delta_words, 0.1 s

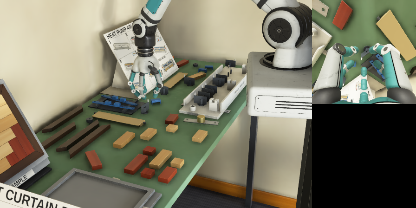R -49 603 1509, 1 100 0, -81 0 59, 54, tips 0 -35 147, 33 -11 147, 21 28 147, -21 29 146, -33 -11 147. Base. Camera 688, -1 40 92, 100 3 0

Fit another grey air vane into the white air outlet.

R left 10 down 14 near 1 ccw 4 open 1t500500500i500500500m500500500r500500500l500500500 B500500500
